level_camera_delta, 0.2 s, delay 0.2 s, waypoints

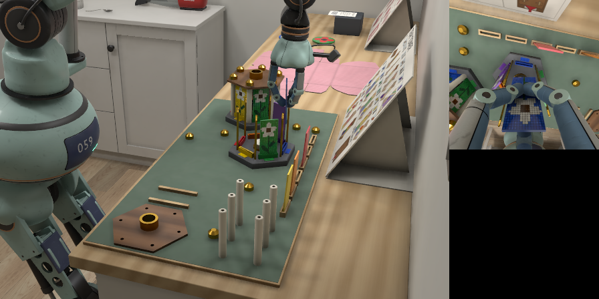R 146 477 1150, -4 100 2, -61 -1 -79, 1, tips 0 -8 146, 6 2 146, -9 5 147. Base. Camera 634, 0 46 89, 100 0 0

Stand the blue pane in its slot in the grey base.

R499552500499521501499t500507495i490496494m513491492 B500500500
